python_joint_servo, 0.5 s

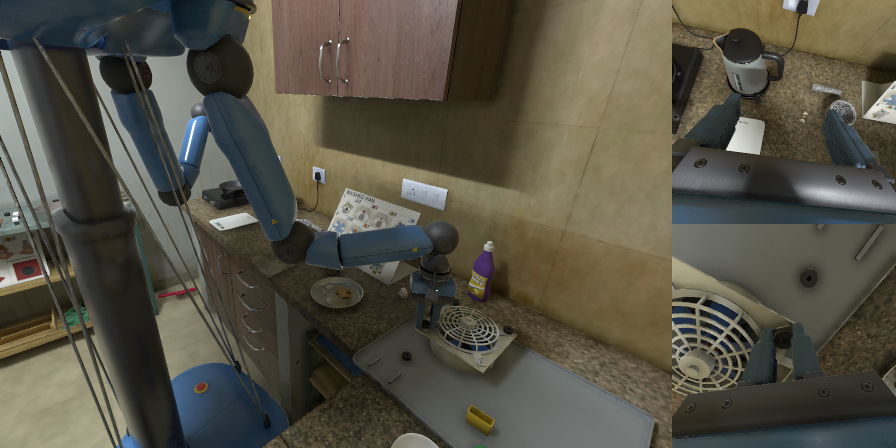R joints 55 14 88 0 -102 -86, 333 -576 823, 0 0 -100, -51 86 0, 21. L joints 28 10 134 27 -104 158, 512 338 1087, 70 -12 -71, -16 -99 0, 94. Torso joints 696. Base. Camera -283 -775 1326, 73 57 -39, 63 -78 3
right.servo_j([0.957, 0.241, 1.538, -0.003, -1.779, -1.492])
right.gripper.move(0.021)
left.servo_j([0.494, 0.171, 2.345, 0.465, -1.817, 2.765])
left.gripper.move(0.094)
torso.move(0.696)
base.move(0.000, 0.000, 0.000)

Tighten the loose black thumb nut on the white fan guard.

right.servo_j([0.958, 0.243, 1.535, -0.001, -1.780, -0.399])
right.gripper.move(0.017)
